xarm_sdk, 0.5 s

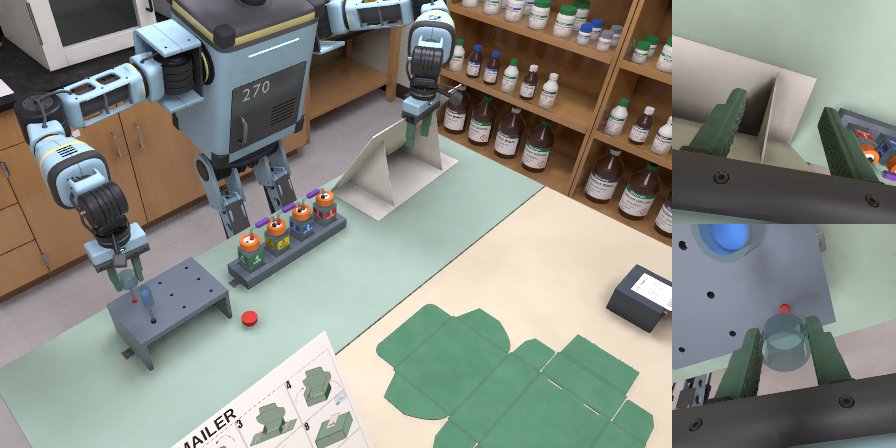R 352 -613 166, 0 0 -100, -11 -99 0, 37. L 503 159 262, 0 0 -100, 12 -99 0, 62. Base. Camera 1244 -887 1044, -53 54 -65, 70 71 2
right.set_servo_cartesian([351.7, -613.0, 165.5, -179.9, 0.2, -6.1])
right.set_gripper_position(284)
left.set_servo_cartesian([502.6, 159.5, 261.6, 179.9, -0.2, 7.0])
left.set_gripper_position(482)
base.move(0.0, 0.0, 0.0)

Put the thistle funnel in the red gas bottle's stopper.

right.set_servo_cartesian([351.3, -613.6, 223.4, -179.9, 0.2, -6.1])
right.set_gripper_position(210)
base.move(0.2, 0.2, 0.0)
